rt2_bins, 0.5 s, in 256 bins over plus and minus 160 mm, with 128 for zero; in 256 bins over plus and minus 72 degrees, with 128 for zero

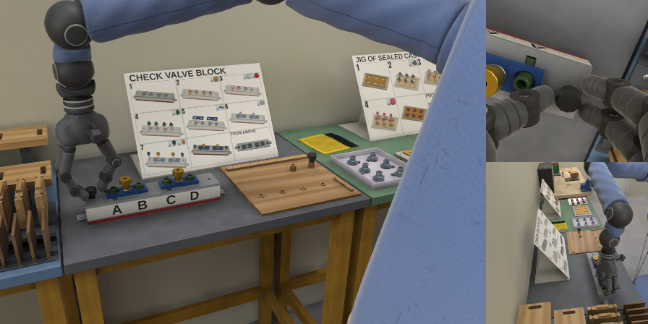R 815 189 80, 0 0 -100, 16 99 0, 24, tips 0 -24 176, 15 23 178, -15 23 178. Camera -52 579 520, 65 -65 -39, -71 -70 0

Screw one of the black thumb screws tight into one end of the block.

0 130 129 128 128 128 225 215 128 128 128 128 128 128 128 128 128
